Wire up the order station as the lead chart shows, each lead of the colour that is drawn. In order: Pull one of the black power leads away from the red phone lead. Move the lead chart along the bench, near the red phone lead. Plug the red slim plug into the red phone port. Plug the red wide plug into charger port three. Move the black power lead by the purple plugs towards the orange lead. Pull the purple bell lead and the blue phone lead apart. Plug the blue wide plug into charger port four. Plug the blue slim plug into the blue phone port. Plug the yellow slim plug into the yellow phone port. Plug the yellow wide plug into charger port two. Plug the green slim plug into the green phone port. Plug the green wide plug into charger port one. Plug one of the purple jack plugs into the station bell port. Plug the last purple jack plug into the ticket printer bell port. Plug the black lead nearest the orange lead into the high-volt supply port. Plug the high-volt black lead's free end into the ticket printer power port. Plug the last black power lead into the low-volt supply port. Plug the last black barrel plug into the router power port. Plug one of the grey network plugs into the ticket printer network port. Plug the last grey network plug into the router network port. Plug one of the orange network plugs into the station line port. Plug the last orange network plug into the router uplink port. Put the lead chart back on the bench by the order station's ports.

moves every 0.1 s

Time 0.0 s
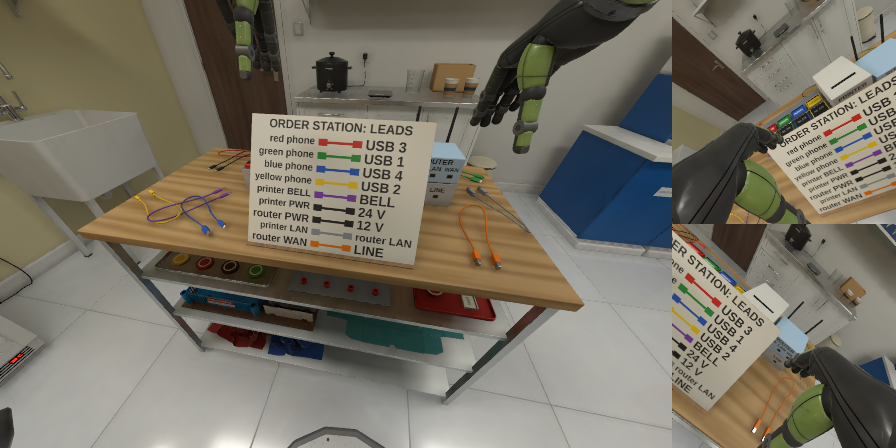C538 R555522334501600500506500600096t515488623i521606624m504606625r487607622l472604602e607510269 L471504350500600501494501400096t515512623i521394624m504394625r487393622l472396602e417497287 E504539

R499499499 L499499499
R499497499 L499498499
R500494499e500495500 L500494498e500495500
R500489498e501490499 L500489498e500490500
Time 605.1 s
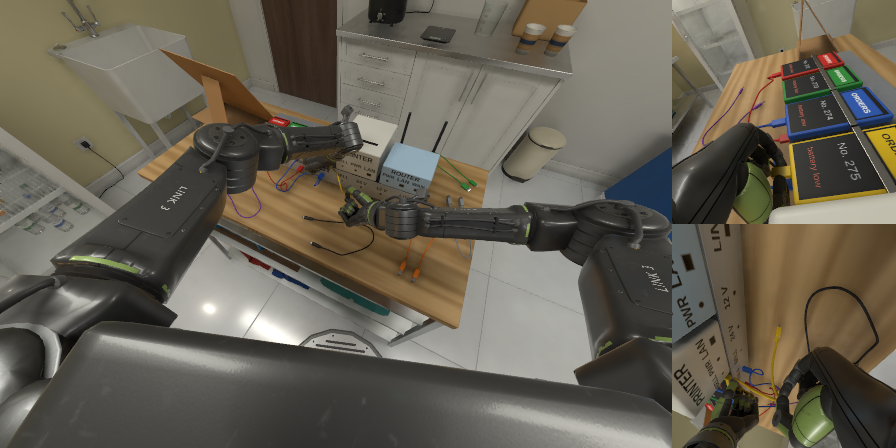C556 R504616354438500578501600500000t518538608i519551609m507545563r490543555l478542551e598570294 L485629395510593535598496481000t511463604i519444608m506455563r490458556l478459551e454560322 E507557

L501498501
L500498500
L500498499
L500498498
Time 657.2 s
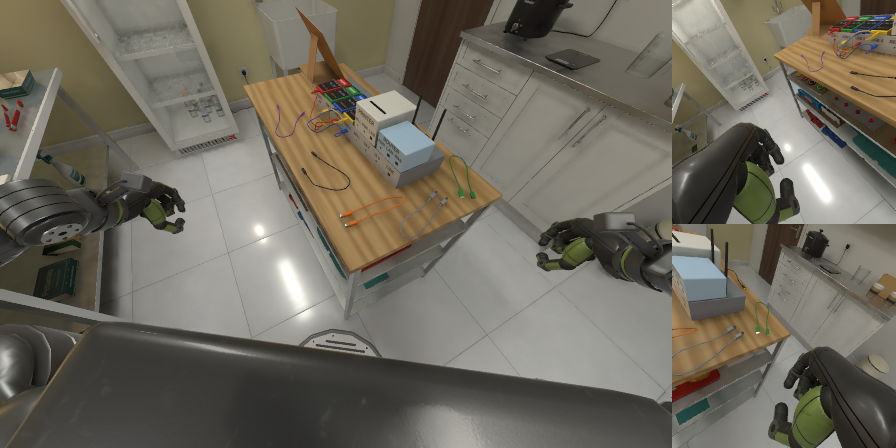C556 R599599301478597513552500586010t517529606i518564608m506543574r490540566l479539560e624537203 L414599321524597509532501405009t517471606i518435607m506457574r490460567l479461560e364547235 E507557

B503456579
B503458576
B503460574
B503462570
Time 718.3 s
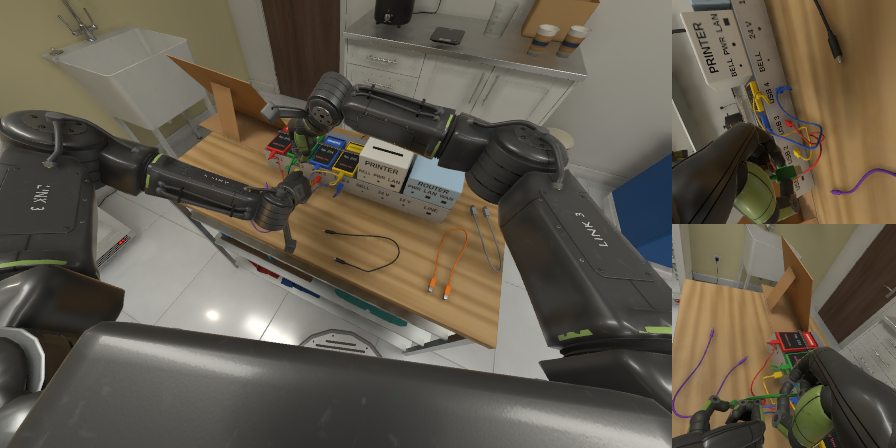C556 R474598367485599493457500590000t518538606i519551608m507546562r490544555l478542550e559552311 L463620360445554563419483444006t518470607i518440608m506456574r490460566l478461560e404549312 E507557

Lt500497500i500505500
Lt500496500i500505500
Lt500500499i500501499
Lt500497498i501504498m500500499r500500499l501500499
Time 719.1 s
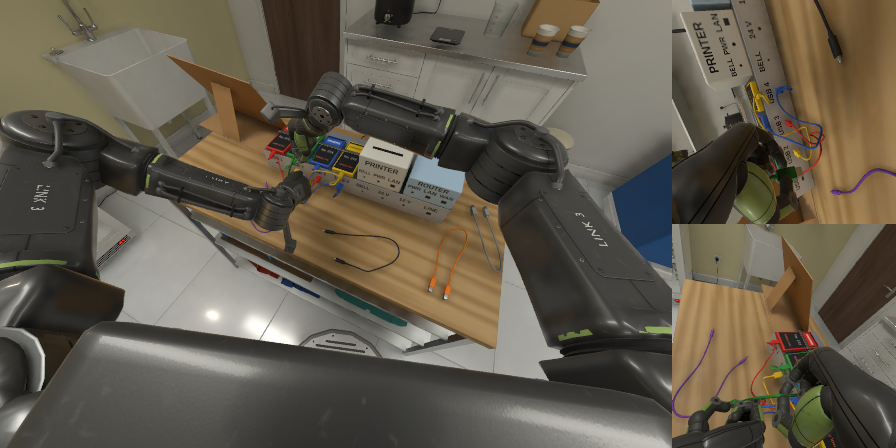C556 R474598367485599493457500590000t518538606i519551608m507546562r490544555l478542550e559552311 L463620360445554563419483444004t518468607i520441609m506456571r490460562l479461556e404549312 E507557

Li500509495m500500497
Lm500500497r500500497l500500498
Lt500492496m500500497l500500498
Lm500500497r500499497l500500498
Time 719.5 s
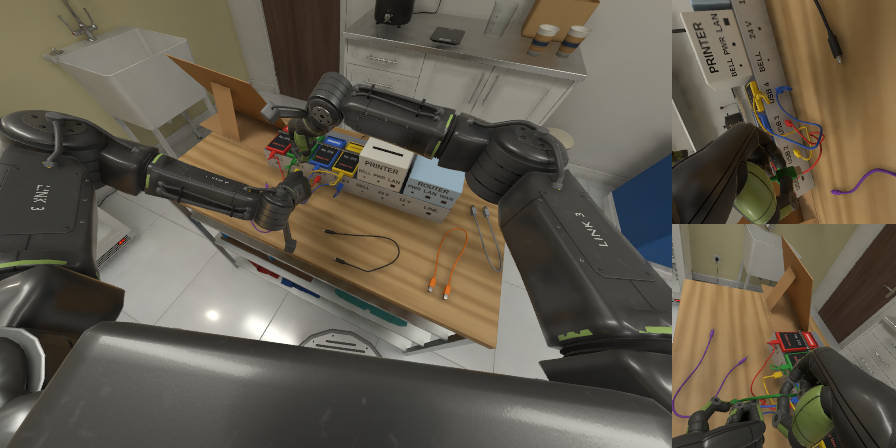C556 R474598367485599493457500590000t518538606i519551608m507546562r490544555l478542550e559552311 L463620360445554563419483444004t518468607i518441609m506456567r490460559l479461553e404549312 E507557

Lr500500498
Lt500496497i501504497m500500501r500500501l500500501
Lt500502499i500496498m500500505r500502503l500500503
Lt499507500i499490499m500500506r500500505
Lt499508501i499490500r500500504l500500506
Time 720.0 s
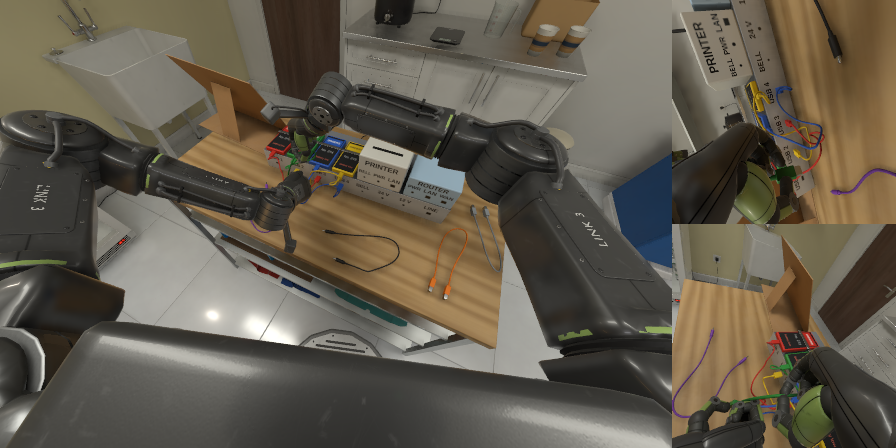C556 R474598367485599493457500590000t518538606i519551608m507546562r490544555l478542550e559552311 L463620360445554563419483444008t518470606i518437607m506456570r490461561l478461555e404549312 E507557

Lt499506500m500500505
Lm500500503r500500502l501501502
Lr500500502l501500501
hold
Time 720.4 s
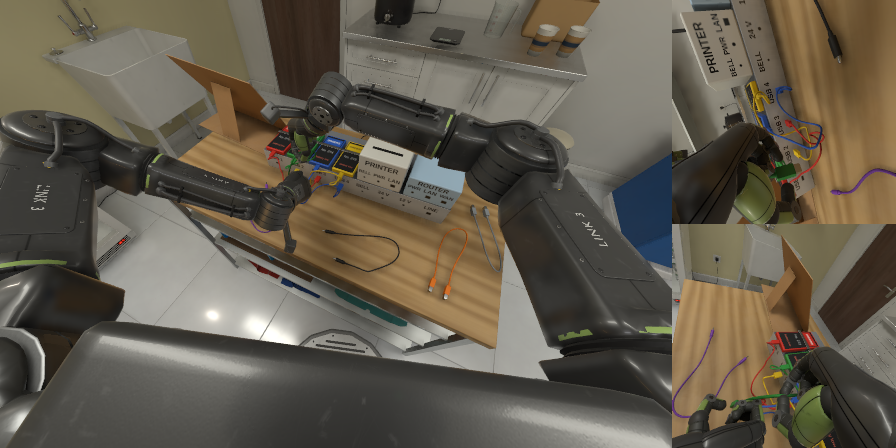C556 R474598367485599493457500590000t518538606i519551608m507546562r490544555l478542550e559552311 L463620360445554563419483444017t517476606i517431608m506456574r490460564l479461559e404549312 E507557

L502499498502500502500
L503499497505501504500r500499501
L505499495507502505500t500499500
L505499495508502505500
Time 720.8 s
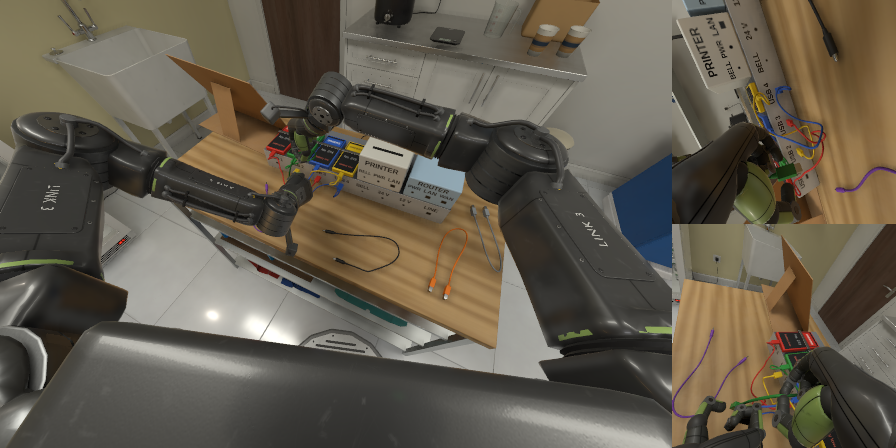C556 R474598367485599493457500590000t518538606i519551608m507546562r490544555l478542550e559552311 L463620359444548567419483444017t517476606i517431608m506456574r490460566l479461560e406551313 E507557

L504499496507501504500e505512502
L503499496505501503500e502515499
L502499497
L501499498501500501500
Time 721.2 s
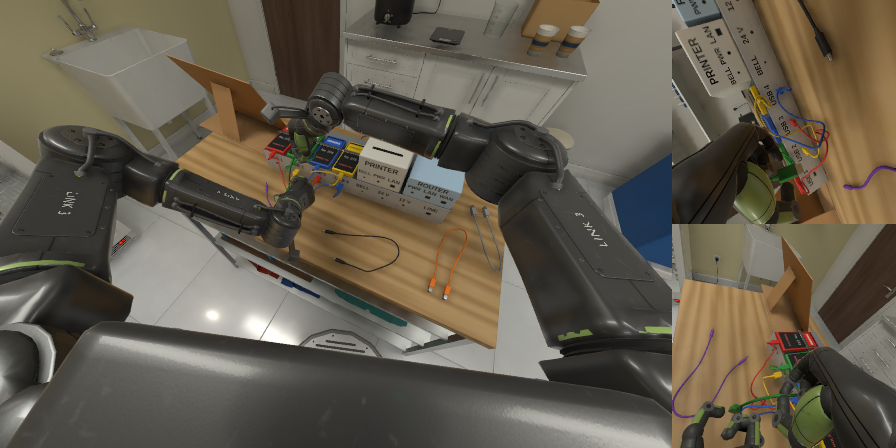C556 R474598367485599493457500590000t518538606i519551608m507546562r490544555l478542550e559552311 L464620358443540571419483444016t517475606i517431608m506456574r490459566l479461560e407556313 E507557

L501499499
hold
hold
L499499501
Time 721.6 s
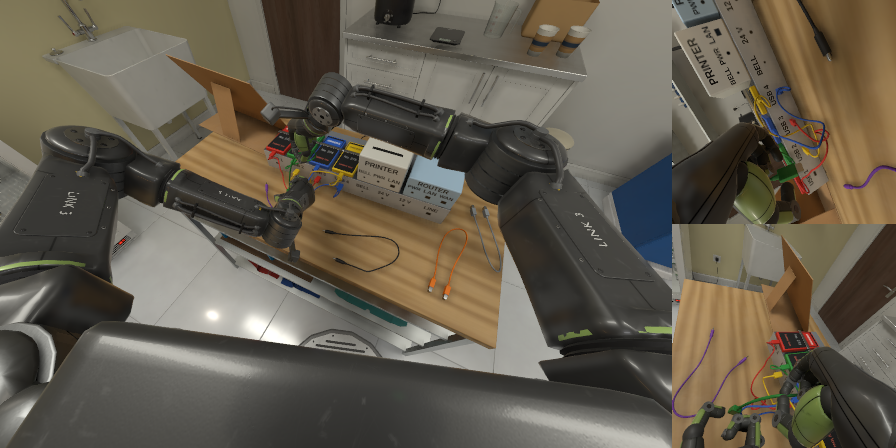C556 R474598367485599492457500590000t518538606i519551608m507546562r490544555l478542550e559552311 L464620358442540571419483444016t517475606i517431608m506456574r490459566l479461560e407556313 E507557

L497499503
L496499503
L497498503
L499498502
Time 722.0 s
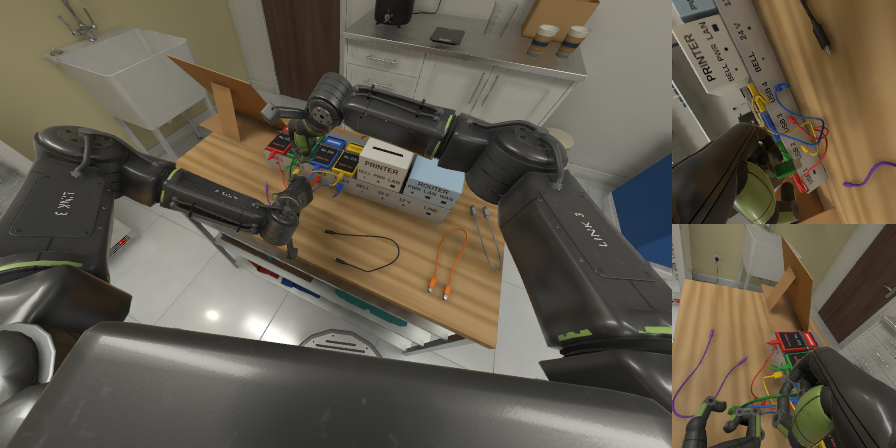C556 R474598367485599492457500590000t518538606i519551608m507546562r490544555l478542550e559552311 L463620360442540571419483444016t517475606i517431608m506456574r490459566l479461560e406555312 E507557

hold
hold
hold
L501499497
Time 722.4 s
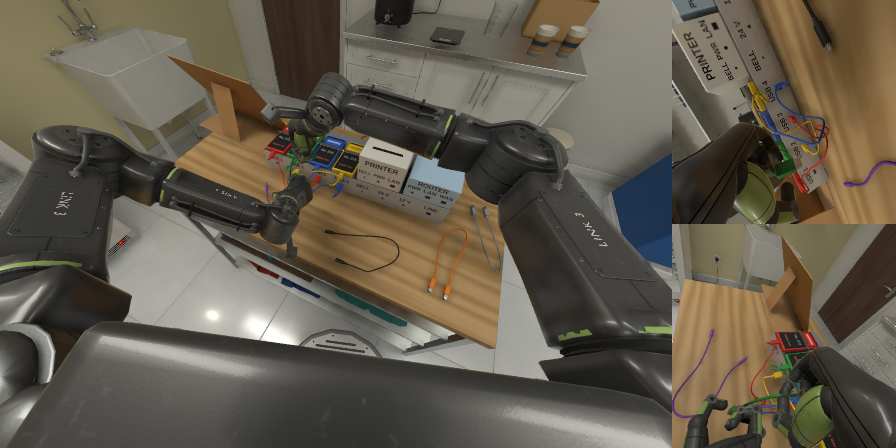C556 R474598367485599493457500590000t518538606i519551608m507546562r490544555l478542550e559552311 L463620360442540571419483444016t517475606i517431608m506456574r490459566l479461560e406555312 E507557

L502499497t500496500i500505500
hold
Li501505500
Lt501498500i501505500
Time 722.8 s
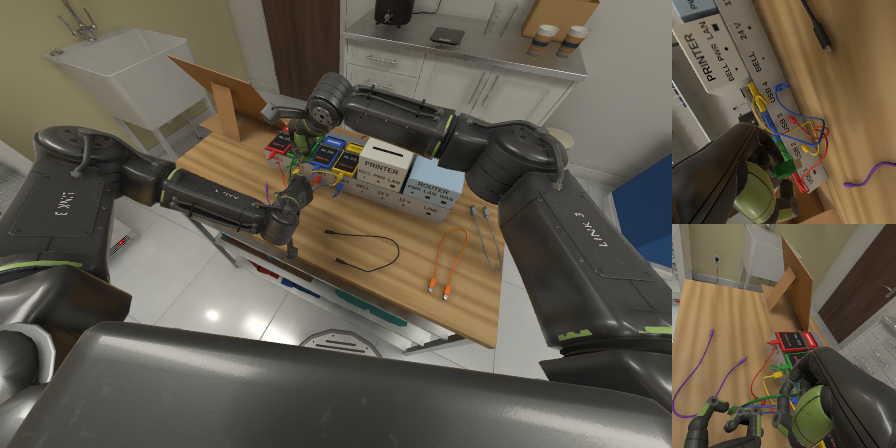C556 R474598367485599493457500590000t518538606i519551608m507546562r490544555l478542550e559552311 L463620360442540571419483444010t517471606i518436608m506456574r490459566l479461560e406555313 E507557

Li501505500
Lt500498500i500505500
Lt500497500i500505500
Lt500496500i501505500
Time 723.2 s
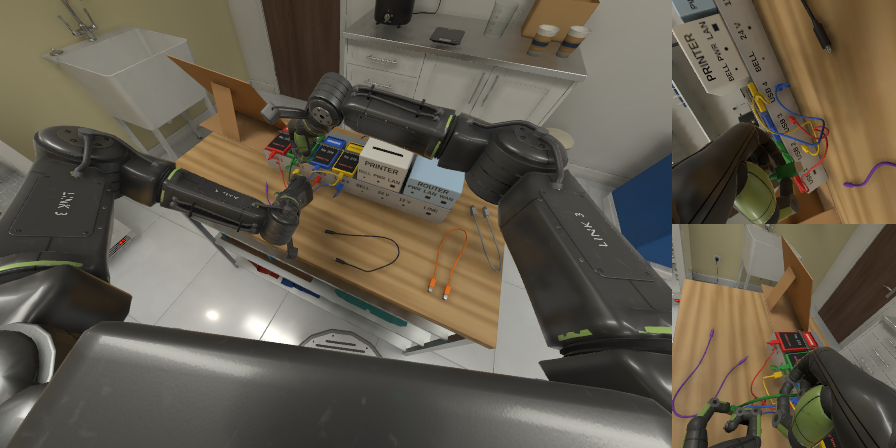C556 R474598367485599493457500590000t518538606i519551608m507546562r490544555l478542550e559552311 L463620360442540571419483444005t518469607i518441609m506456574r490459566l479461560e406555313 E507557

Lt500499499i500502499
Lt501497498i501504497m500500498r500500498l500500498
Lt501494496i501506495m500500497r500500497l500500497
Lm500500497
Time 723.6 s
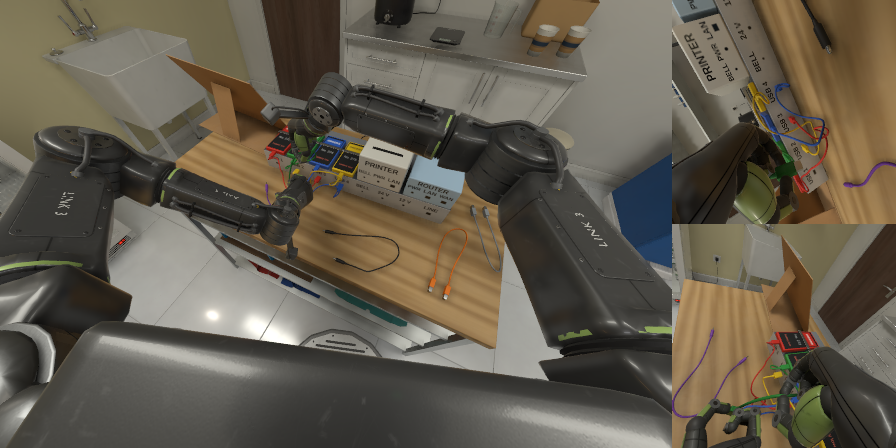C556 R474598367485599493457500590000t518538606i519551608m507546562r490544555l478542550e559552311 L463620360442540571419483444003t518467606i518441608m506456572r491460564l479461558e406555313 E507557

Lt500494497i501508496m500500497r500500497l501500497
Lt500494498m500500497r500500497
Lm500500497l501499498
Lm500500497r499500497l500500498
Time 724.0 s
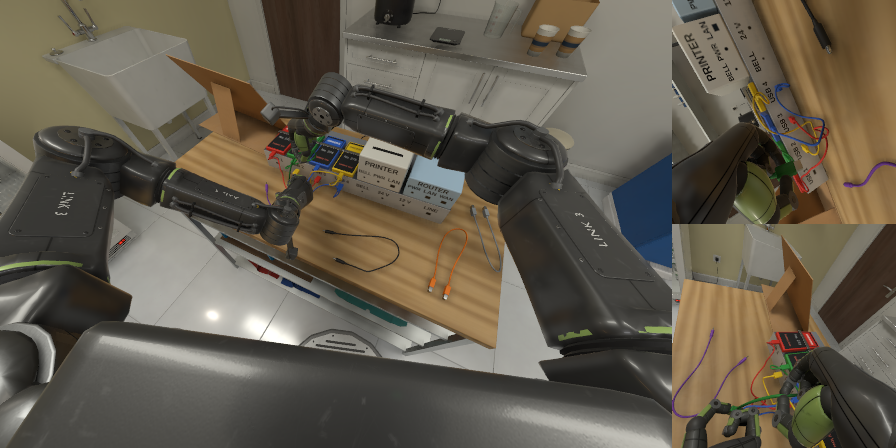C556 R474598367485599493457500590000t518538606i519551608m507546562r490544555l478542550e559552311 L463620360442540571419483444003t518467606i518441608m507456568r491460561l479460555e406555313 E507557

hold
Lm500500497r500499497l500500498
Rt500504497i501497496m500499503r500498502l501499502
Rt499495500i499509499m500500504r500496504l501497504 Lt500494497m500500497r500499498l500499498
Rt499487502i498518500m500499509r500499506l501499505
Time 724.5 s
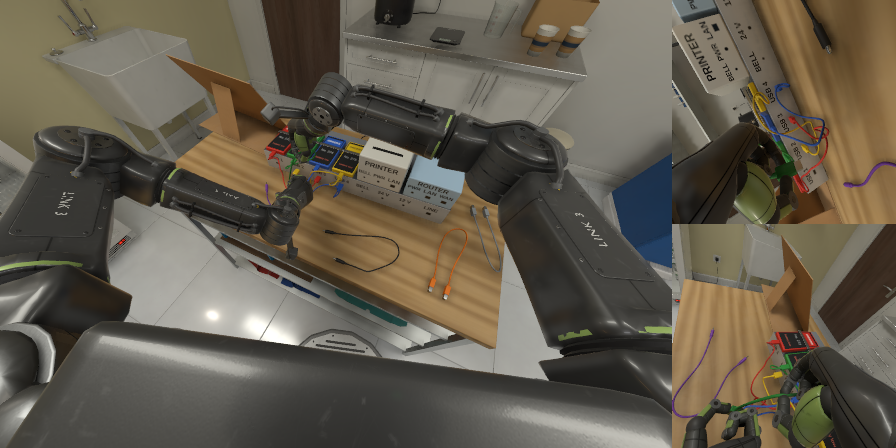C556 R474598367485599493457500590000t517538605i519553606m507545565r490541558l478541552e559552311 L463620360442540571419483444003t518467606i518441608m507456564r490459557l479460552e406555313 E507557

Rt499487501i497518501m500499505r500499508l501498507
Rt500490501m499500506 Lm500499499r499499499l500499499
Rt500496499i500503500m499500504r500499503
Rt500499500r500500502l500500501
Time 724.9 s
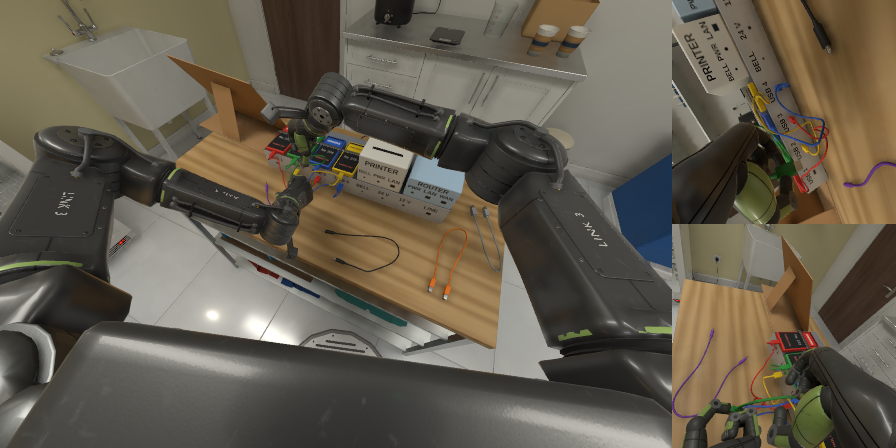C556 R474598367485599493457500590018t517524607i517570608m506544573r490540565l479539559e559552311 L463620360442540571419483444004t518467606i518441608m507455563r490458556l478459551e406555313 E507557

R501498499r500500501
R502492499
R503484499
R504480500
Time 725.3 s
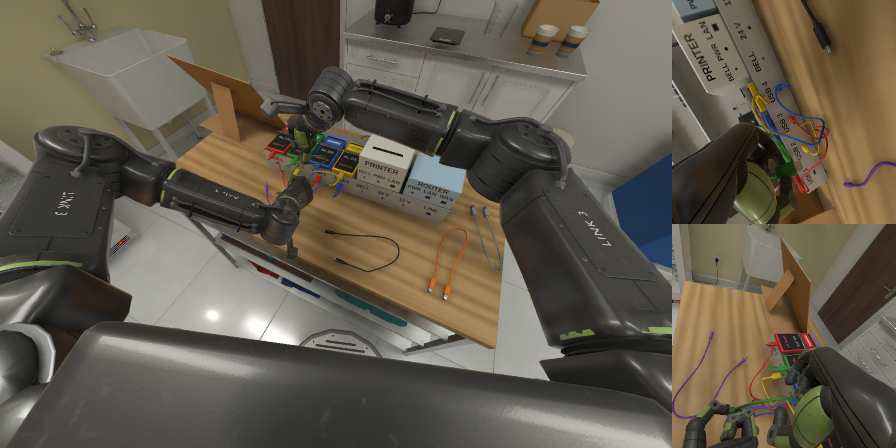C556 R474595367485599493457500590017t517524607i517570608m506544574r490540566l479539560e559551311 L463620360442540571419483444004t518467606i518441608m507455563r490458556l478459551e406555312 E507557

R504481500 L501498498
R504482500
R503484499
R502491499 L500499499
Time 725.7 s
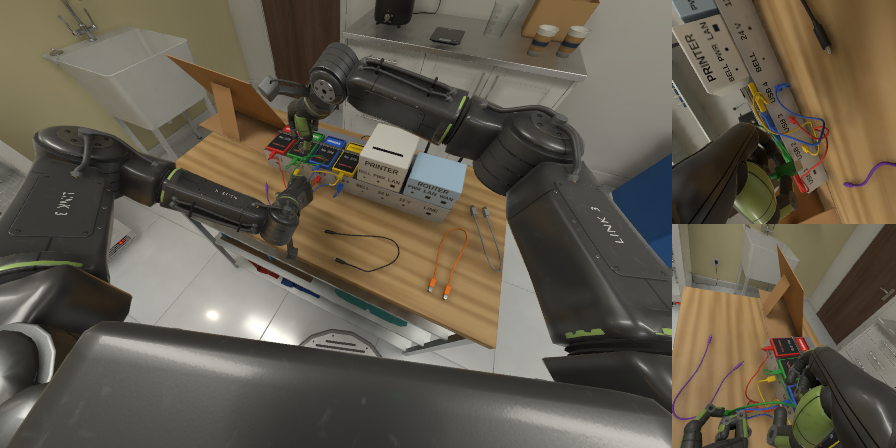C556 R475588367485599493457500590017t517524607i517570608m506544574r490540566l479539560e560547311 L463620360442540571419483444004t518467606i518441608m507455563r490458556l478459551e406555313 E507557

hold
hold
hold
R506496495499504500500t500505500i500495500 Lt500489494i502513493m500500501r500499501l500500501
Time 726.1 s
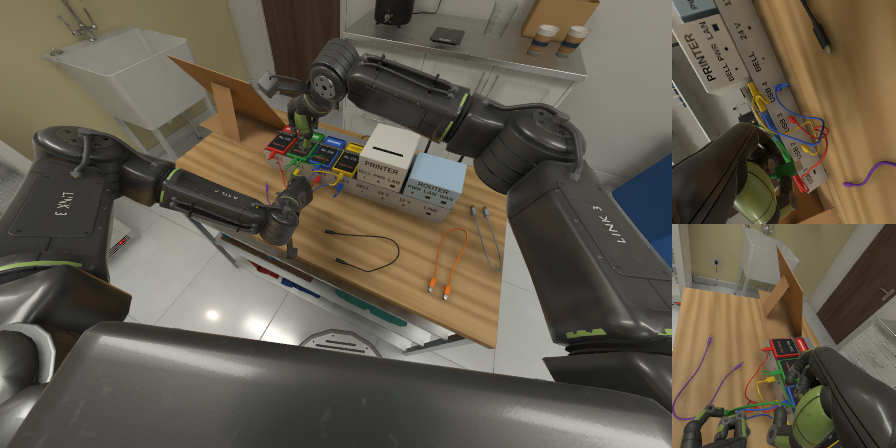C556 R476587367485599492457500590017t517525607i517569607m506544574r490540566l479539560e560547311 L463620360442540571419483444004t518467606i518441608m507455563r490458556l478459551e406555312 E507557

R512494492497509500500e508493499 Lt501482489i504519488
R517492490495512499500t500501499i500499499e511489498 Lt502480488i505520487r500499500
R520492487494515499500t501507497i501493497m501500498r500500498l500501498 L501497499t502479488i504520487l501500499
R522491486493517499500t500499499i500497499m501500500r500500499l500501500 L500493499497500496500m500500499
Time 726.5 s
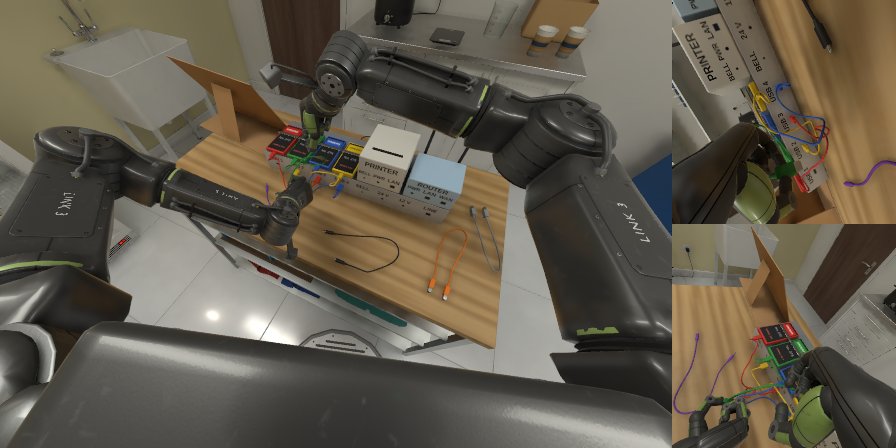C556 R483585363483598489477507597008t517531605i518563606m506544573r490540565l478539559e564544310 L463620360443541571419483444003t517467606i519442607m507455563r490457557l478458551e406555312 E507557

R523493485491518499500t501506498i502492498m500500498r500500498l500500499 L498489499492500492500t502479487r500500499
R522493484490518500500t500499501i500500501m500500501r500500501l500500501 L496481500488501488500t503479487i504520487
R522495483489519501500t500499502i499503502 L495477500485501484500
R520497483489518502500t500497502 L495474500482501481500
